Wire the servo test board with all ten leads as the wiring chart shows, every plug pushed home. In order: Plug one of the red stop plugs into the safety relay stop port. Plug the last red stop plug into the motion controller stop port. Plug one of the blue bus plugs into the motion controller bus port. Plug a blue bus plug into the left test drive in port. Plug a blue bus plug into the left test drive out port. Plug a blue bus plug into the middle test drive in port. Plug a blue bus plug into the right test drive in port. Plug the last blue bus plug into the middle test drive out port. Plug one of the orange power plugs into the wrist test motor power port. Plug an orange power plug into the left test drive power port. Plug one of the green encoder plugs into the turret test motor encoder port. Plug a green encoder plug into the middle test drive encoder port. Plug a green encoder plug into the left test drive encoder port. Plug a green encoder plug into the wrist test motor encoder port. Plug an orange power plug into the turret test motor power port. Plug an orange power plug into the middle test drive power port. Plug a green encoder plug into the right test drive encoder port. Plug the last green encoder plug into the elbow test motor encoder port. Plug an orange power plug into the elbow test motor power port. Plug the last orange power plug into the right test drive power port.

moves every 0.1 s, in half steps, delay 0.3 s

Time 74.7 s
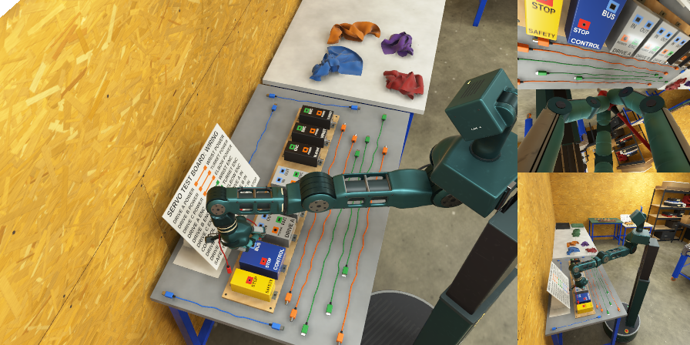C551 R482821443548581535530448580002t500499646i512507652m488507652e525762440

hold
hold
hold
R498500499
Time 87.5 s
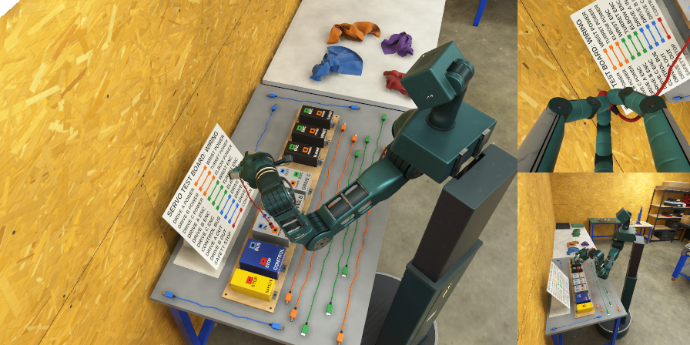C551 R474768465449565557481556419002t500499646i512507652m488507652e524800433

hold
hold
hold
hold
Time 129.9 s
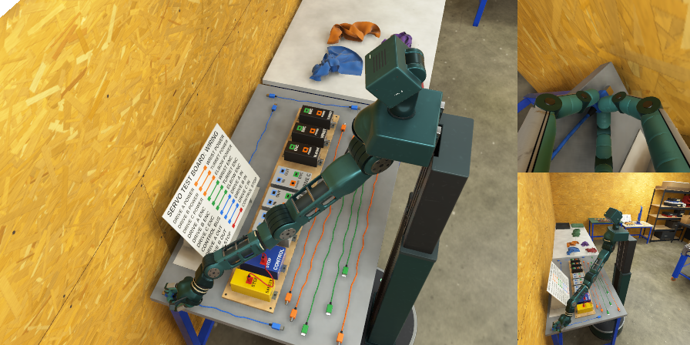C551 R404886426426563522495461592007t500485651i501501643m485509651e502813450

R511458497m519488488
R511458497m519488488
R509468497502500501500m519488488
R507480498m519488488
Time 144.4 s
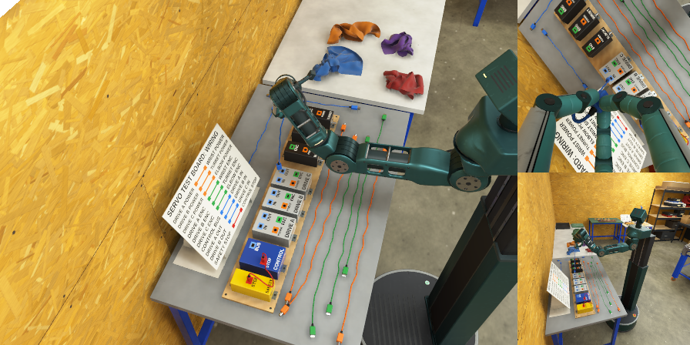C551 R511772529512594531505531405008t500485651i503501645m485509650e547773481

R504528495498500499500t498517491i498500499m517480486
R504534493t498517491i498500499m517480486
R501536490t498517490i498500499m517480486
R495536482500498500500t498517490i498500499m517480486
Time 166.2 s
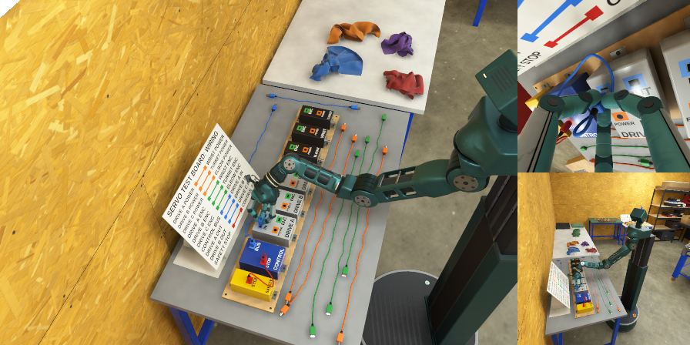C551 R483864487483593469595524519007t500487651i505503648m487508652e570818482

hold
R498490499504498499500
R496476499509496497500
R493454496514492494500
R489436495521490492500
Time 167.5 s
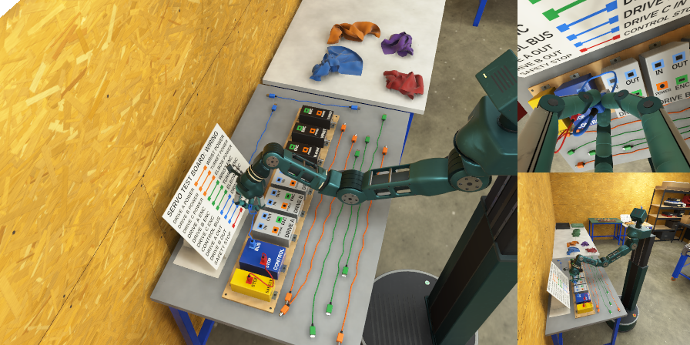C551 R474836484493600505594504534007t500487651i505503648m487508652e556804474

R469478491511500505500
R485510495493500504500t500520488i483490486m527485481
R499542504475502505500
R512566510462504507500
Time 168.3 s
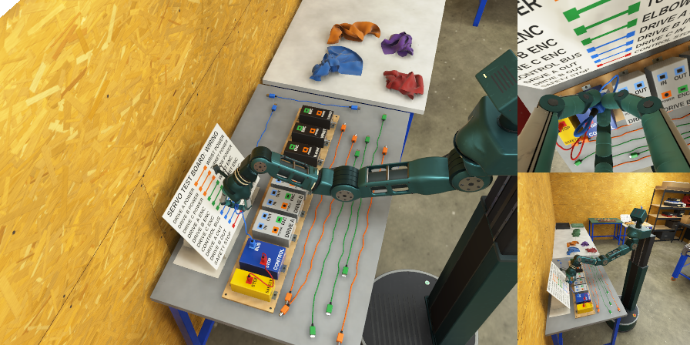C551 R465834481489599506594508533006t500487651i505503648m487508652e550793470

R536558513469508505500i487493491m522487485
R540548512478506504500
R541538510487502502500
R540528512
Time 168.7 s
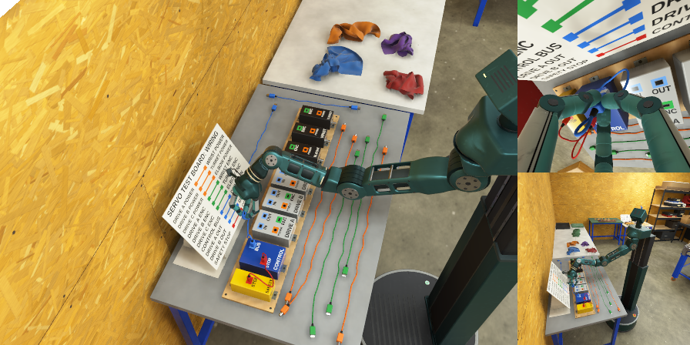C551 R471849483484596476595521523007t500487651i505503648m487508652e558803479

R536524511
R529520507
R520514504
R511508504
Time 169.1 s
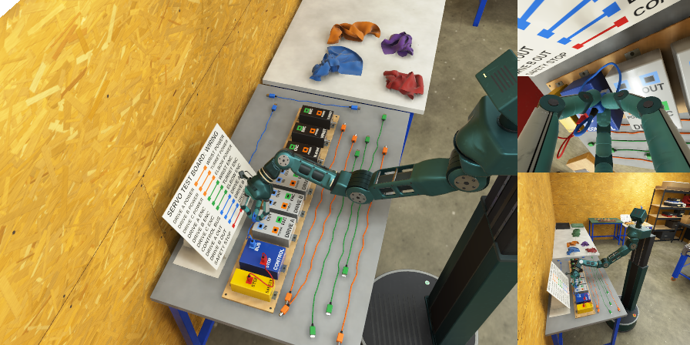C551 R479856486482593469595524519007t500487651i505503648m487508652e566813482

hold
R502500501
hold
hold
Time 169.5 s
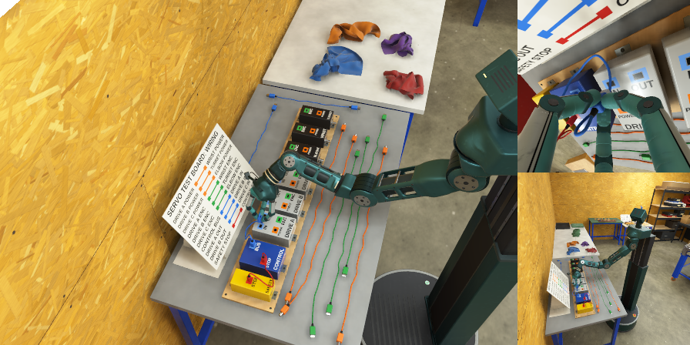C551 R483859487483593469595524519007t500487651i505503648m487508652e570818482

R500488500499500502500
R499472502496498507500
R499450502492498512500
R500432500488498517500
R496418499487496521500
R490412499488496526500t500518490i485491489m524486484
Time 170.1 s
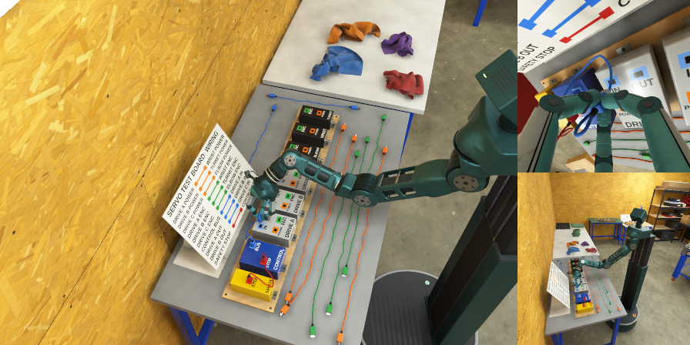C551 R483856487481593468594526520007t500487651i505503648m487508652e570818482

R484408497489496528500t500520489i484491488m525485483
R482410497492498527500t500521488i483490487m527485481
R483416495494498525500
R483424495495498524500
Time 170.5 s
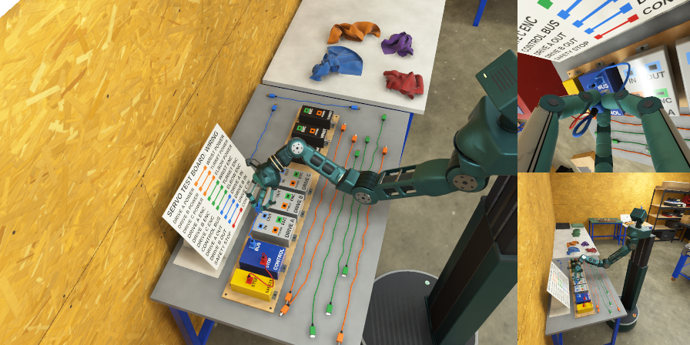C551 R481839486468586460589542519007t500487651i505503648m487508652e572818485

R487444496495500517500t500517490i487492490m523487485
R490464497496500511500
R496484499498500506500t500517491
hold
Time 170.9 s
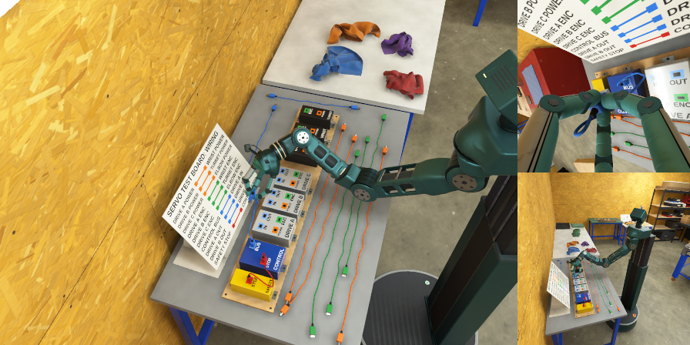C551 R477821485453576455579559518006t500487651i505503648m487508652e571817487

R500500500
hold
hold
R499504498507498498500
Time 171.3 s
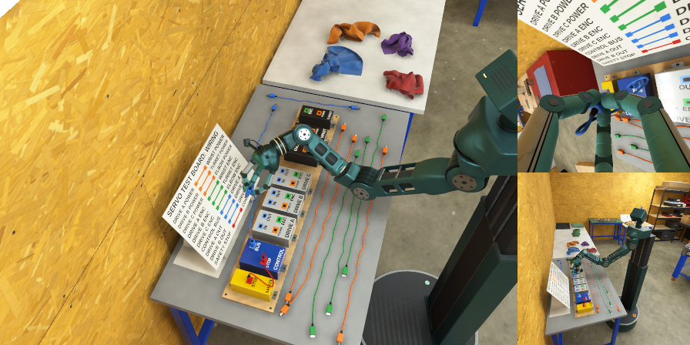C551 R476816485449573454576563517007t500487652i505503648m487508652e570816487

R499512496514496494500
R500520492526494489500
R501528490536492484500
R501532490546492479500t500518489i485492489m524486483
R500532492549492475500
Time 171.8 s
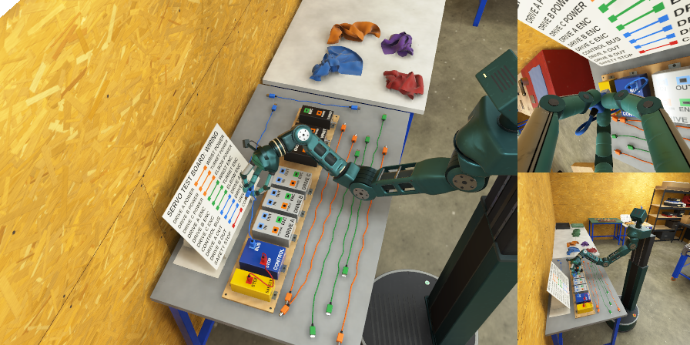C551 R476818485451576457577561521007t500487652i505503648m487508652e570815487

R503524497552494472500t500520489i484491488m525485482
R508518502551496470500t500522487i481489485m528484479
R510506509551500470500t500524485i479488482m531482476
R512496516549504471500
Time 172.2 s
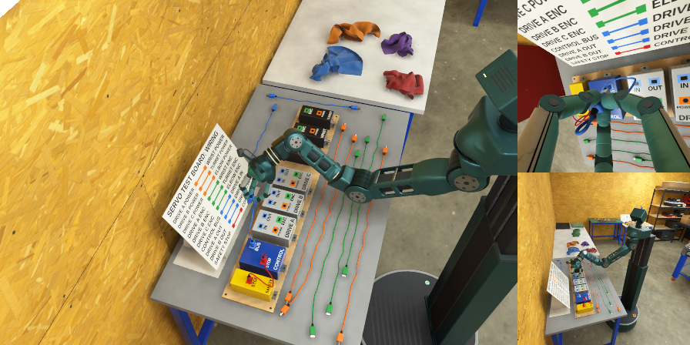C551 R476825484465592481582540541006t500487651i505503648m487508652e564812481

R513486525547512470500
R513480531544520472500
R515484532537528474500
R518494531530536476500
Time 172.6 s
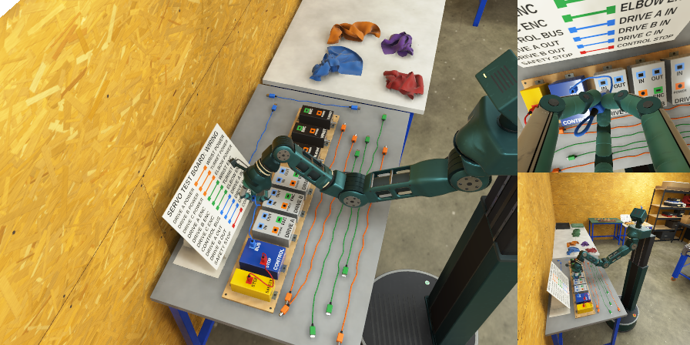C551 R479826488488597521587500549006t500487651i505503648m487508652e556804471

R520514523519544479500
R522532511508550481500
R523542501500550487500t500522487i482490485m528484479
R520544496499544491500t500523486i480489484m529483478
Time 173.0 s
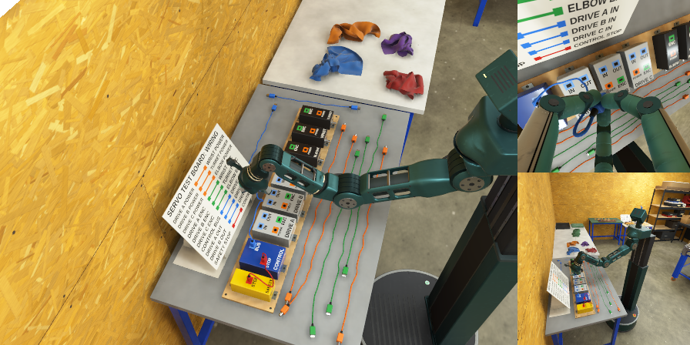C551 R483824494511590543592475530006t500487651i505503648m487508652e552798467

R514536494499534496500t500522487i482490485m528484479
R510524495499522498500
R503512497498510499500t500517491i487493491m523487485
hold
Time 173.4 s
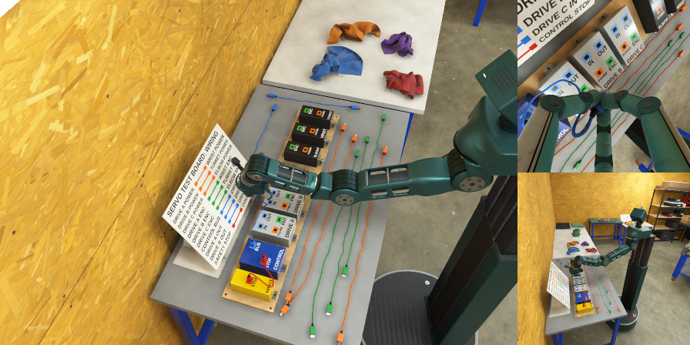C551 R488832495535586537593464496006t500487651i505503648m487508652e549791466

R500500500500500500500
hold
hold
R494500494495498503500
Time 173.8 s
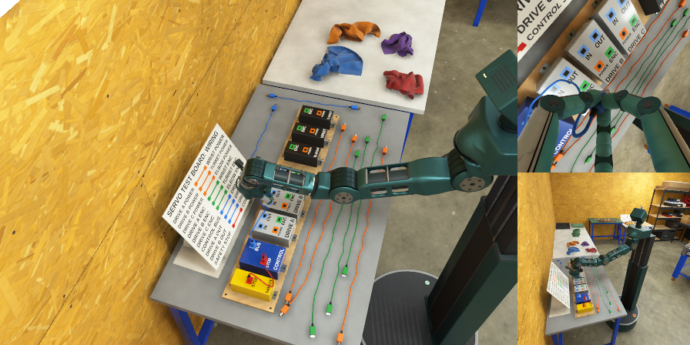C551 R490835494540586532592463487006t500487652i505503648m487508652e548789466

R485504489490494505500
R472508481482492511500
R462516474474490517500
R456524474468492522500
R453534477467494526500t500518489i486492489m524486483
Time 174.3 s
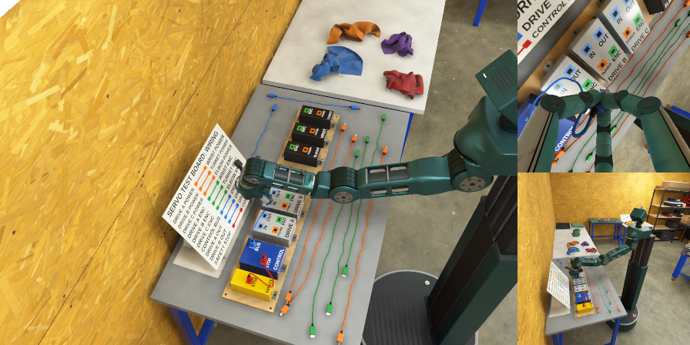C551 R488835493538588530593464489006t500487652i505503648m487508652e548788466

R459546483467500527500t500521487i483490487m527484480
R469558491467506527500t500523485i480489484m530483477
R482562499467508527500t500524485i479488483m531482476
R494562505467506526500
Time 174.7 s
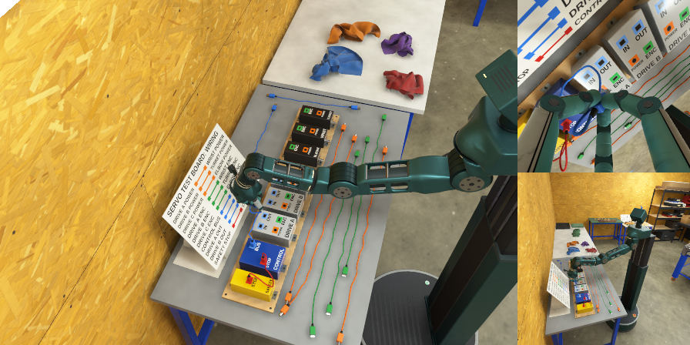C551 R479841487523596513597477501006t500487652i505503648m487508652e548787469

R508552507469498526500
R520538508472488529500t500521487i482490486m528484479
R529522509480480532500t500524485i480489483m531482476
R533510508487474529500i479489483
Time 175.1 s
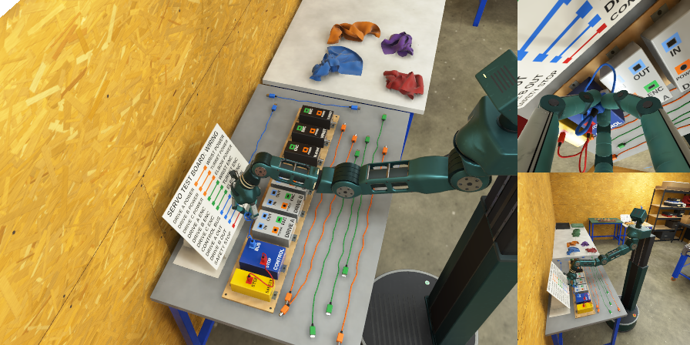C551 R474853485505599488600495501006t500487651i505503648m487508652e553797476

R530504505491478522500
R524502503495486515500
R519502500498492506500t500521487i482490486m528483479
R513502500t500516491i487493491m523487485
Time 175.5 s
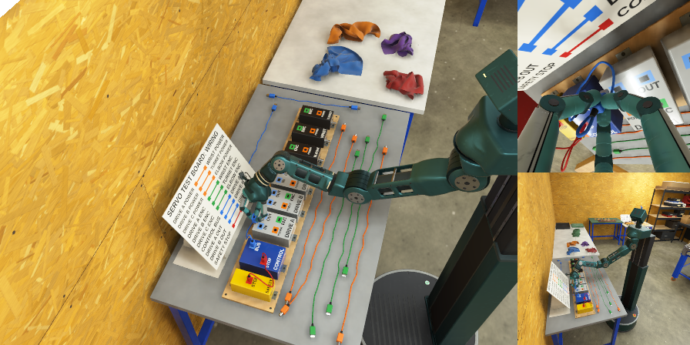C551 R479858487487595472598517513006t500487651i505503648m487508652e565813481

Ri487493491
Rt500517491i487493491
R500498500i487493491
hold
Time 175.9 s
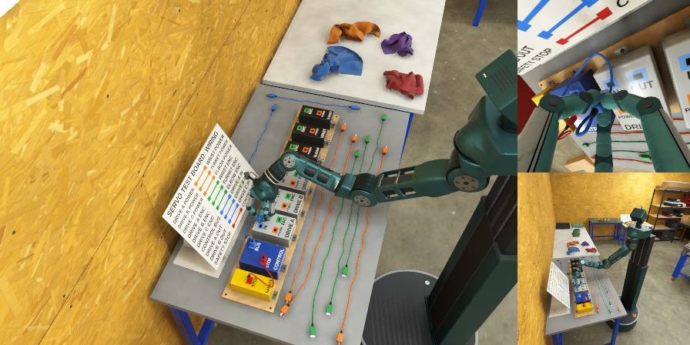C551 R483859487483594469595524520006t500487651i505503648m487508652e570818482

hold
R498490499501498502500
R498476499505494504500
R499454498510488507500
